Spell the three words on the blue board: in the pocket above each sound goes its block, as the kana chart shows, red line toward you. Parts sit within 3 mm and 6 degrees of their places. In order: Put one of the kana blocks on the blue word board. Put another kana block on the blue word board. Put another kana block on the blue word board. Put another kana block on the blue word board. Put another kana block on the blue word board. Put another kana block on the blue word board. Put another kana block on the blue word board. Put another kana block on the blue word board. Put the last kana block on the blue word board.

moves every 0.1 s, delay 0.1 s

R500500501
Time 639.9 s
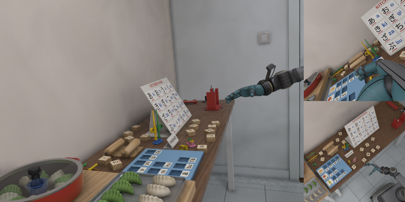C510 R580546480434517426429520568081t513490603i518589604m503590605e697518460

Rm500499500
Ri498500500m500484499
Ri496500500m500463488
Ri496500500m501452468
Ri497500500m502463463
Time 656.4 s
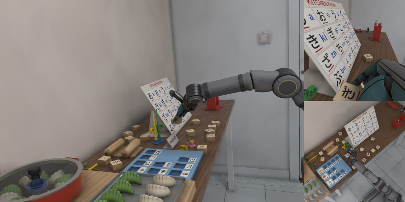C510 R520571520442575532549500587022t513514605i512560606m505538553e613533460

B515567517
B515564516
B514560515
B513555514
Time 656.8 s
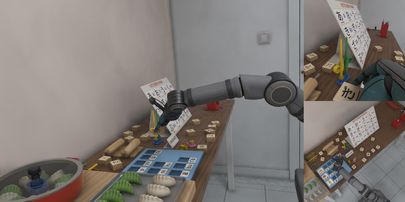C510 R498571490441575529544500590022t513514605i512560606m505538553e594533435

B511548512
B509539510
B507529507
B505519505
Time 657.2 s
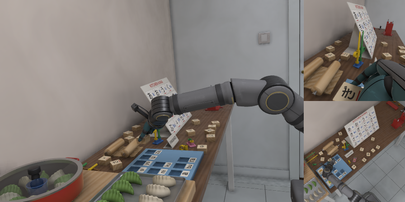C510 R485571469440575527541500591022t513514605i512560606m505538553e581533416

hold
hold
hold
hold
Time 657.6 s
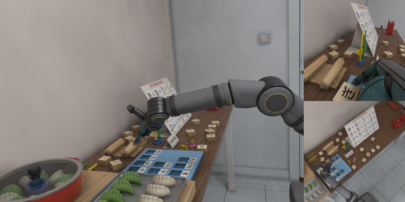C510 R483571466440575527541500591022t513514605i512560606m505538553e578533411

hold
R493503489500499500500
R485509478500497500500
R481519473
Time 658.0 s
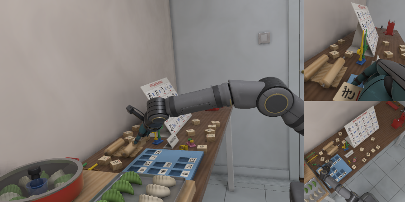C510 R481572463440575526540500592022t513514605i512560606m505538553e578534411

R484526477
R489528486t500514497
R494525493
R498515498
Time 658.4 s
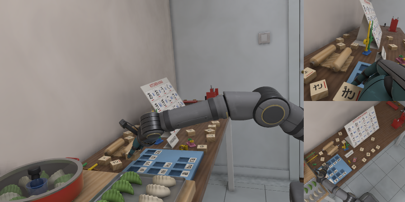C510 R476581455439575525538500592022t512514605i512560606m505538553e574539408

hold
hold
hold
R500506502
R499512502
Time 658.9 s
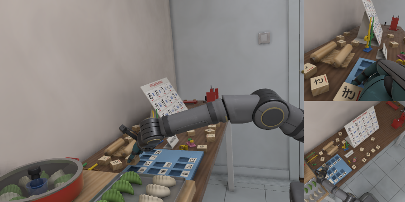C510 R475584455439575525538500592022t512514604i512560606m505538553e573541407

R499515502
R500513501
R500510501
R500507500
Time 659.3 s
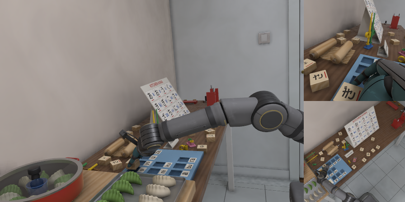C510 R475589455439575525538500592022t512514604i512560606m505538553e572542407

R500506500
R501505500
hold
R500501501
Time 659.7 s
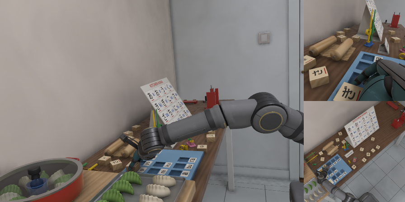C510 R475591455439575525538500592022t512514604i512560606m505538553e571543407

R500500501
hold
hold
Rt501510499i502490498
Rt500503500i500497500
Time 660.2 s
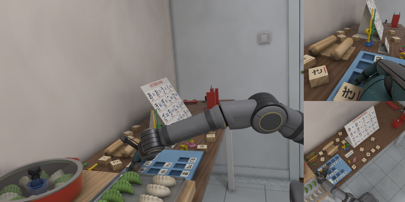C510 R475592455439575525538500592022t512514604i512560606m505538553e571543407

Rt500499500i500501500
Rt500499500i500501500
Rt500498500i500502500
Rt500498500i500502500
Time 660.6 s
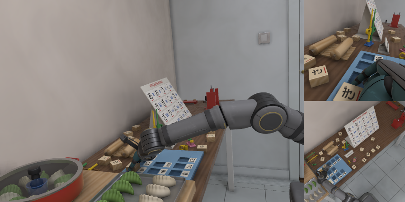C510 R475592455439575525538500592025t512513605i512562606m505538553e571543407

Rt500495500i500507500m500500501
Rt501496500m500499505
Rt501498500m500498506
Rt501501500m500499506
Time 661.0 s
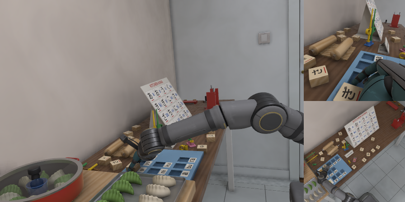C510 R475592455439575525538500592031t512509605i512568606m505537555e571543407

R500497501t500499500i500503500m500500505
R501486501t500495500i500506500
R503474502501499501500m500500503
R512463511501497501500
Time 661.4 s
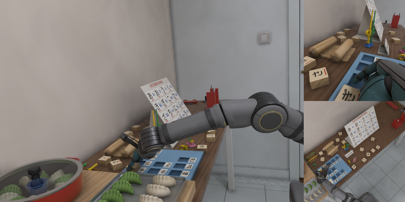C510 R475589455439575525538500592035t512507605i512572606m505536561e571543407

R522460522501496501500m500500501
R532461532500496501500
R537465537500496501500
R540469539500496501500
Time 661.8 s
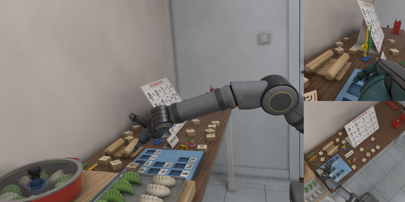C510 R483575463437574523534500594039t512504605i512574606m505536562e580532409

R541473540500496501500
R542476540500497501500
R543478541500497501500
R544480541
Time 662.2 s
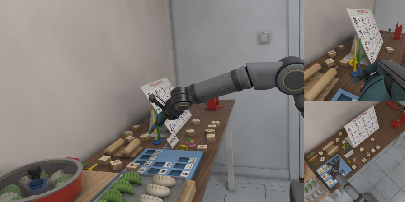C510 R498565478434573520529500596039t512504605i512574606m505536562e593521414

R545482541500498500500
R545485541500498500500
R545487542500497501500
R546489541500497501500
